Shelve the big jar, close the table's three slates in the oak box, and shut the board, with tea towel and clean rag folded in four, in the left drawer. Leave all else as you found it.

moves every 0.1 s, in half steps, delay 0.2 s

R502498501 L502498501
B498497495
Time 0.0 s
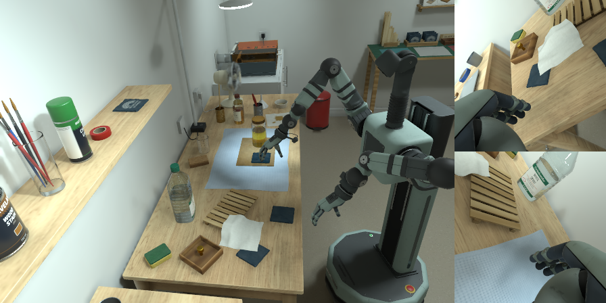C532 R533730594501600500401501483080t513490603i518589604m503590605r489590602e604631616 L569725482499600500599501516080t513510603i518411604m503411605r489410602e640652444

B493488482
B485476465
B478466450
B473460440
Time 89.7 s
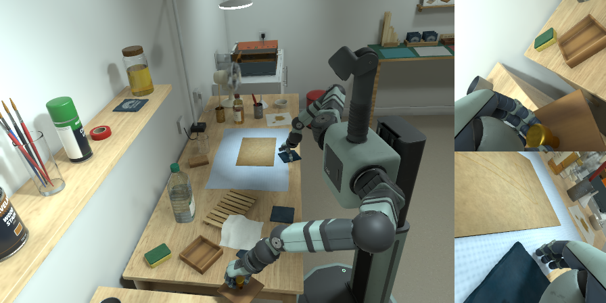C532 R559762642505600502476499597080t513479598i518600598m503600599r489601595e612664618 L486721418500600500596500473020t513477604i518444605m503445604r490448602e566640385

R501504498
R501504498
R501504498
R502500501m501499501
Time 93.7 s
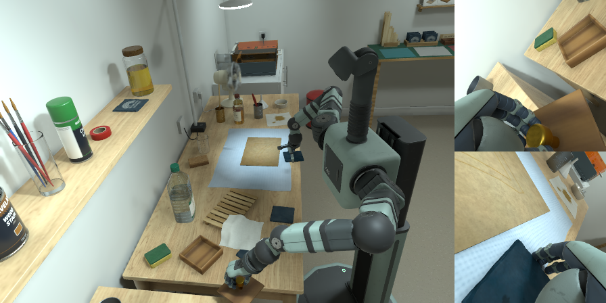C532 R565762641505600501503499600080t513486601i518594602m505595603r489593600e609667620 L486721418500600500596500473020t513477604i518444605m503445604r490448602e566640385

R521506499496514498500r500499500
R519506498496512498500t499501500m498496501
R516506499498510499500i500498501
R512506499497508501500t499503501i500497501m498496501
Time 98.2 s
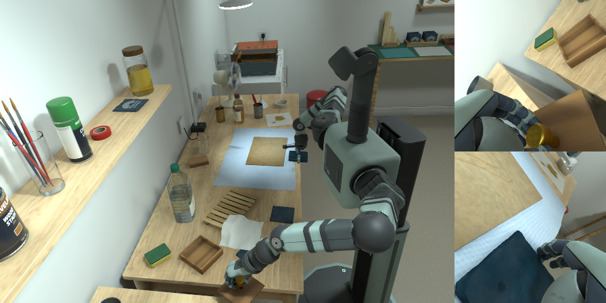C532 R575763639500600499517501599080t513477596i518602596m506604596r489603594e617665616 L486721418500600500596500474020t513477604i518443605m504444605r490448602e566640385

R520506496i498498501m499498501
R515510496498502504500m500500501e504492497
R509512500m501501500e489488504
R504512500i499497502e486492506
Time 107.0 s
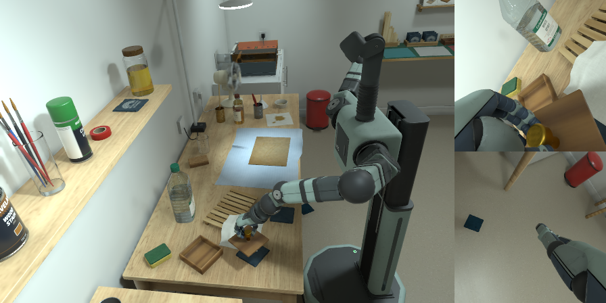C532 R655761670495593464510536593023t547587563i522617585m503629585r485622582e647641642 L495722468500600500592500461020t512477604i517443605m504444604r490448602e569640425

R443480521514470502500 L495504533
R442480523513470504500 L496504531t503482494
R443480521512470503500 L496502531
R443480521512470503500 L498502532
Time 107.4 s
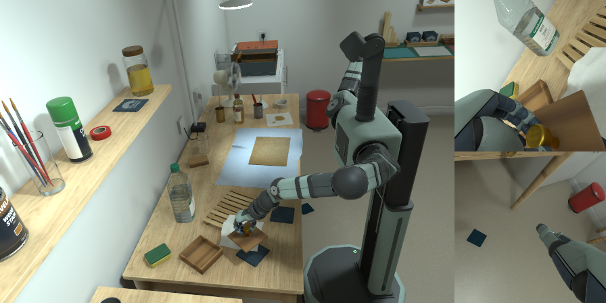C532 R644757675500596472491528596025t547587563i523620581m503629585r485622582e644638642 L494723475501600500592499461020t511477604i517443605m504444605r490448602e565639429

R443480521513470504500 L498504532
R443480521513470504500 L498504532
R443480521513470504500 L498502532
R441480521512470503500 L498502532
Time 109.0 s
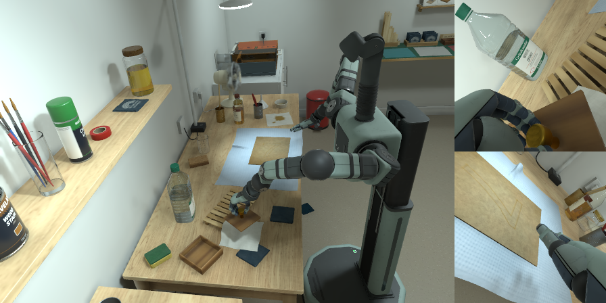C532 R584748666497600499415498552025t547587563i523620581m503629585r485622582e634638647 L490727504501600500592500461020t512477604i517443605m504444605r490448602e549639450

R425496453504470506500 L499504530
R426496451505470507500 L499504530
R426496451505468509500 L499504530t501483494m500504498
R426496451503468508500 L498502532
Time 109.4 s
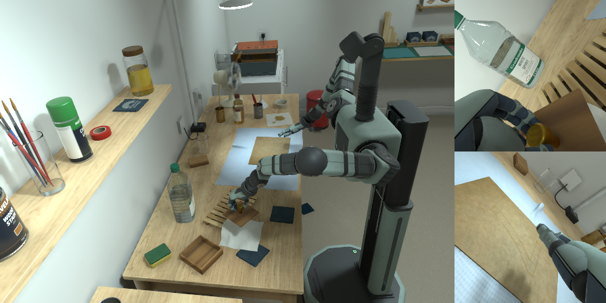C532 R567748656491600501405491530025t547587563i523620581m503629585r485622582e630643651 L489728511500600500592500461020t514477604i517443605m504444605r490448602e546639456

R440498445504468506500 L496502531
R459500434502468505500 L496504531
R473502427499468506500 L499502530
R478502425497468505500 L499502530
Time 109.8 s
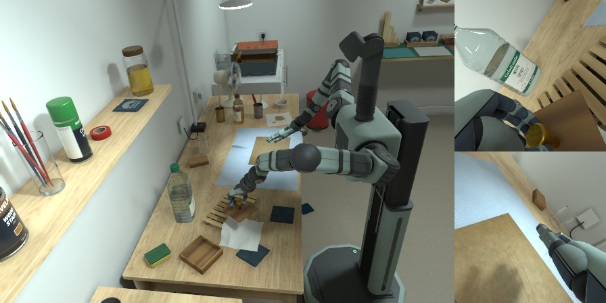C532 R552748645486599501401486506025t547587563i523620581m503629585r485622582e625649654 L488729519500600500592500461020t513477604i517443605m504445604r490448602e544640462

R481504424498468504500 L498502532
R481504424500468504500e466524510 L498504532
R479504423499468506500e466530510 L496504531
R479504423498468504500e471534510 L496504531
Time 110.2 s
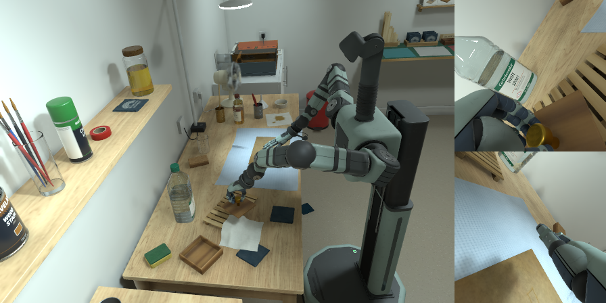C532 R546749629483598496403483482025t547587563i523620581m503629585r485622582e620654657 L487730526500600500592500461020t513477604i517443605m504445604r490448602e542642469

R479502423498468504500 L498502532
R481504424498468504500 L499502530499500502500
R479504423497468505500 L497502530
R479504423497468505500 L496502531
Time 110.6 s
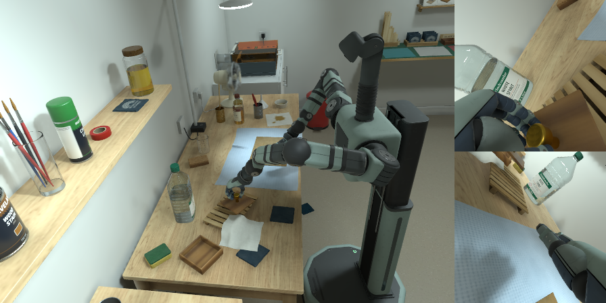C532 R541750612482598491411479459025t547587563i523620581m503629585r485622582e613662659 L486731533500600500592500461020t513477604i517443605m504445604r490448602e541643476

R484506422498468504500 L498504532
R490508420498468504500 L498504532
R498512417498468504500 L497502530
R508516413499468502500 L497502530t500483495i500514495
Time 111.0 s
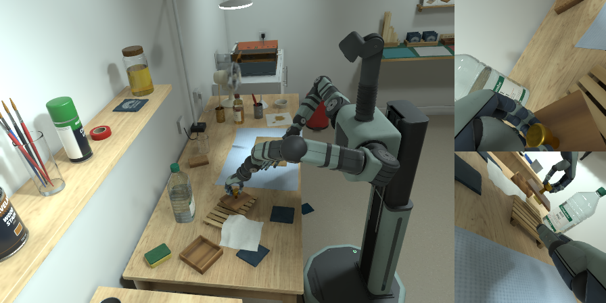C532 R537752595482597484424476439025t547587563i523620581m503629585r485622582e605672659 L485733541500600500592500461020t513477604i517443605m504445604r490448602e540646483

R513518413499468502500 L498506528
R513518413497468501500 L499510524
R511518412497468501500e448560475 L499518515
R511518412497466501500 L499528506t503482495
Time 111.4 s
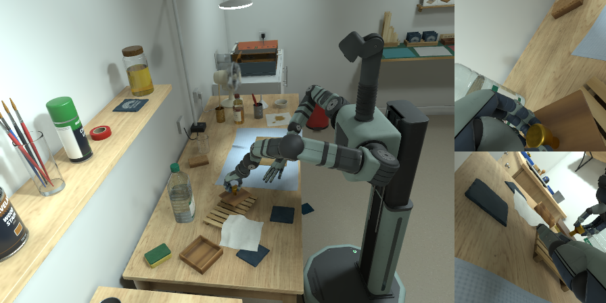C532 R538756576485597479441474423025t547587563i523620581m503629585r485622582e593683656 L484734547500600500592500461020t512477604i518444605m504445604r490448602e540648489

R512518410497466501500 L497532501e492534507
R509516411498468504500 L497532501
R509514427499474502500 L500526500
R508510446499480502500 L502518501
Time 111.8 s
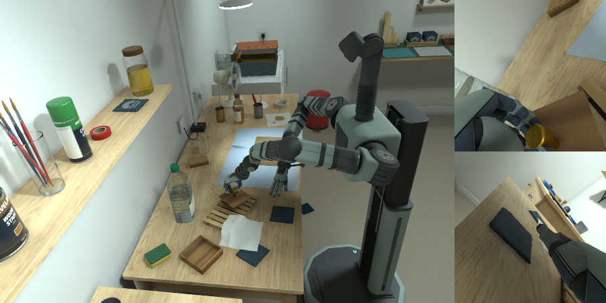C532 R540760557490596474463472412025t547587563i523620581m503629585r485622582e581696649 L483740549500600500592500461020t512478604i518444605m504445604r490448602e538654491

R508504470 L502508501
R503500488500496500500
hold
hold
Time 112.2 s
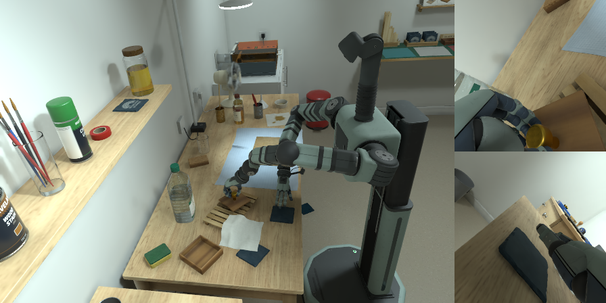C532 R541762547492596472474471408025t547587563i523620581m503629585r485622582e575699644 L483744550500600500592500461020t512478604i518444605m504445604r490448602e538656492

Lt504481494
hold
L501500498
L501502498
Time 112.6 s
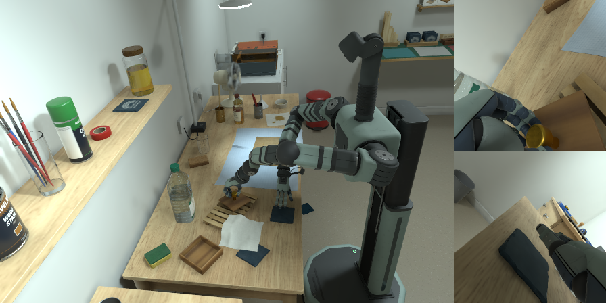C532 R541762547492596472475471408025t547587563i523620581m503629585r485622582e575699644 L483744550500600500592500461020t512478604i518444605m504445604r490448602e538656492

L504504497
L504504497
L504504497
L503504499
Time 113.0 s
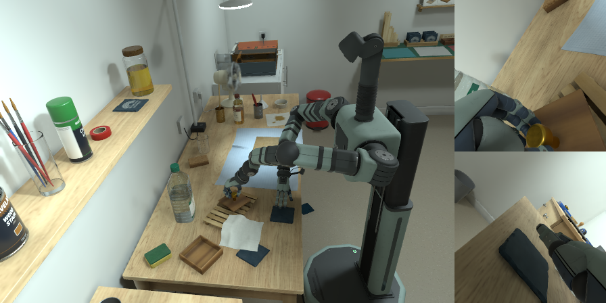C532 R541762547492596472475471408025t547587563i523620581m503629585r485622582e575699644 L483745550500600500592500461020t513477604i518444605m504445604r490448602e538657492

L503504499
L501504498
L501504498
L503504499
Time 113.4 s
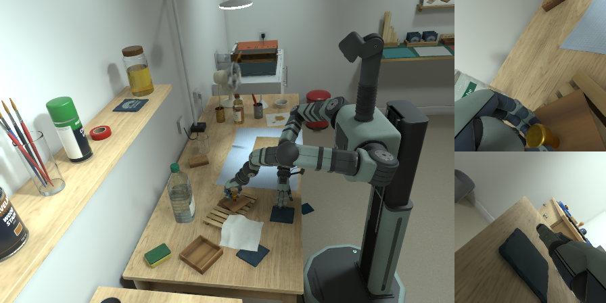C532 R541762547492596472474471408025t547587563i523620581m503629585r485622582e575699644 L483747550500600500592500461020t513477604i518444605m504445604r490448602e538658492

L504504497
L504504497
L501504498
L503498499
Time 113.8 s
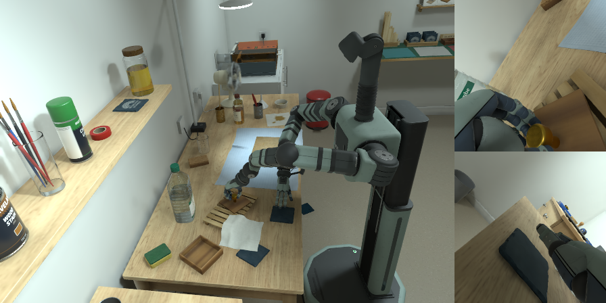C532 R541762547492596472474471408025t547587563i523620581m503629585r485622582e575699644 L483748550500600500592500461020t513477604i518444605m504445604r490448602e538659492

L504498497
hold
hold
hold
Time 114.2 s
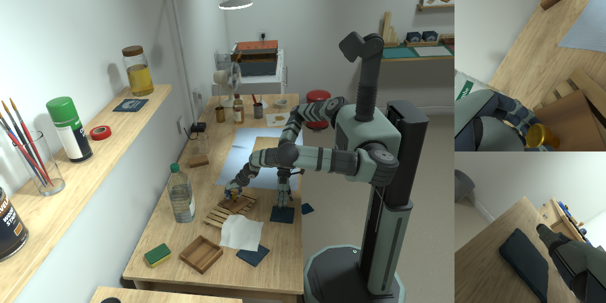C532 R541762547492596472474471408025t547587563i523620581m503629585r485622582e575699644 L483748550500600500592500461020t513477604i518444605m504445604r490448602e538659492

hold
Lt502483495i499513496m500503499
Lt501492498i500506499m500502500
Lt500501500i501500500m501500500
Li500499500m500499500r500499500
hold
Lt500501500i499499500m500499500r500498500
Li500499500m500498500r500497500
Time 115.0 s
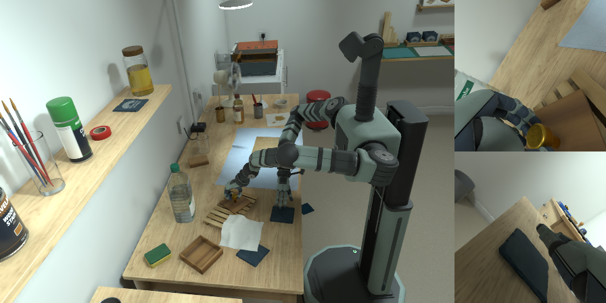C532 R541762547492596472474471408025t547587563i523620581m503629585r485622582e575699644 L483748550500600500592500461024t513479604i518442605m503443604r490447602e538659492

Lt500506500i500495500m500494500r500494500
Lt500510500i500491500m500490501r500488500
Lt500511500i500489500m500488501r500486500
Li500493500m500492501r500489500
Lm500496500
